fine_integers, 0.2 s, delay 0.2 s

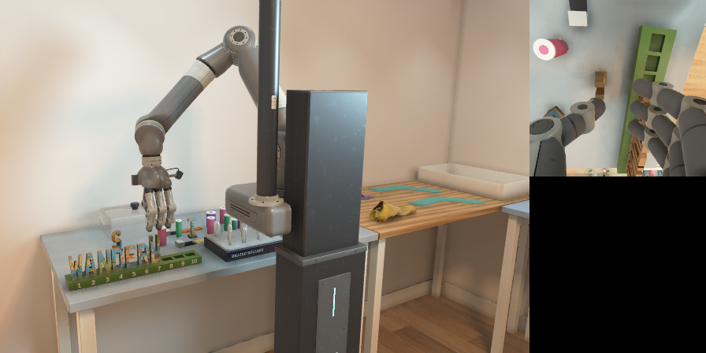R 309 332 126, -8 0 -100, -99 -8 8, 31, tips 0 -28 176, 30 26 178, 0 26 178, -30 26 178. Base. Camera -1005 747 555, 83 -52 -21, -52 -85 2
30893,33162,12575,22611,-20954,-968,3082,0,-2814,17577,3034,2631,17776,0,2597,17807,-3034,2590,17778,0,0,0

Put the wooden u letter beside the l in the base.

33514,31812,10064,22822,-20591,-934,3132,0,-2877,17572,3034,2625,17782,0,2651,17804,-3034,2584,17784,0,0,1
